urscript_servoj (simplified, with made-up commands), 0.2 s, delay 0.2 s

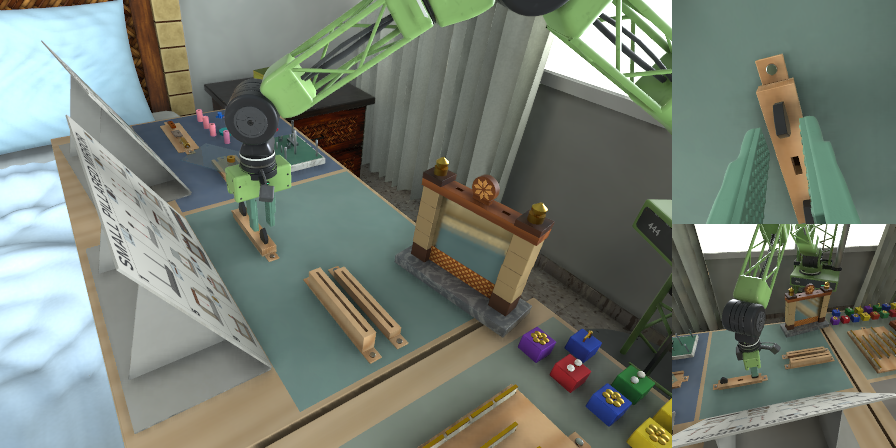R joints 1 55 71 0 54 59, 1049 -23 56, 0 0 -100, 87 50 0, 24. Torso joints 573. Base. Camera 957 686 585, -6 -80 -59, -100 4 4
servoj([0.0234, 0.9592, 1.2422, 0.0023, 0.9437, 1.0240])
rq_move(197)
set_torso([0.573])
set_base([0.000, 0.000, 0.0000])

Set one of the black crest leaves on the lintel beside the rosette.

servoj([0.0244, 0.9840, 1.2633, 0.0020, 0.8896, 1.0233])
set_base([0.000, 0.000, -0.0002])
